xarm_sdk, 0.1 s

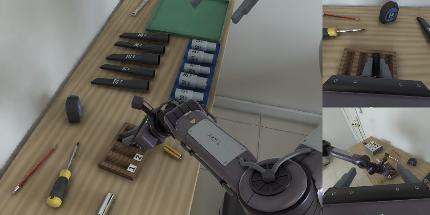R 404 43 389, 45 77 -46, 82 -56 -13, 110. L 580 180 42, 68 -10 -72, -15 -99 0, 19. Camera 354 698 758, 17 -66 -73, -97 -26 0
right.set_servo_cartesian([403.5, 42.6, 389.0, -163.7, -61.5, 41.5])
right.set_gripper_position(850)
left.set_servo_cartesian([579.7, 180.2, 41.5, 180.0, -43.6, -8.6])
left.set_gripper_position(148)

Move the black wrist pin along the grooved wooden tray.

right.set_servo_cartesian([403.4, 42.8, 389.1, -163.8, -61.6, 41.5])
left.set_servo_cartesian([578.7, 170.3, 62.8, 179.9, -43.8, -8.5])
left.set_gripper_position(1)
